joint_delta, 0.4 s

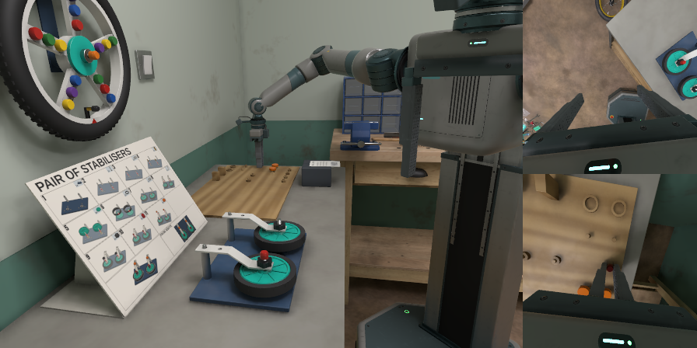R joints 66 110 -99 93 98 -58 25, 225 -782 24, 0 0 -100, -70 -72 0, 16. L joints 107 52 -90 107 104 -100 71, 562 299 304, 0 0 -100, 26 -97 0, 128. Torso joints 680. Base. Camera 978 519 442, -48 -83 -29, -86 51 -4

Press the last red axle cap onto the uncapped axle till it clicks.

R498525556523499446506484 L500501500500500500500500 B500500500
